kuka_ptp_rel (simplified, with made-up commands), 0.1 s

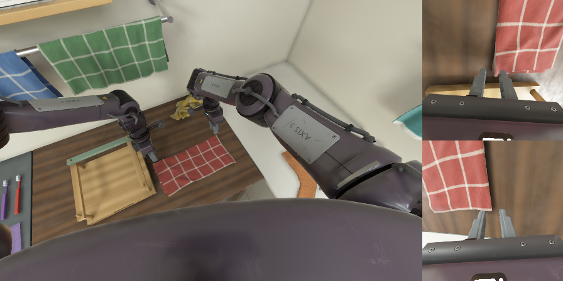R joints 77 -11 -139 25 -66 39 27, 562 -84 832, -19 -7 -98, 92 33 -21, 24. L joints 85 32 -123 81 -58 12 70, 461 195 832, -19 -7 -98, -92 -33 20, 24. Torso joints 812. Base. Head -8 60. Camera 124 -7 1506, 49 -7 -87, -14 -99 0

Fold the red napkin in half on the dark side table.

R: PTP_REL {A1 1.61, A2 1.73, A3 2.54, A4 3.28, A5 -1.17, A6 -2.17, A7 0.19}
L: PTP_REL {A1 0.99, A2 0.82, A3 0.47, A4 1.53, A5 -0.94, A6 -0.04, A7 0.43}
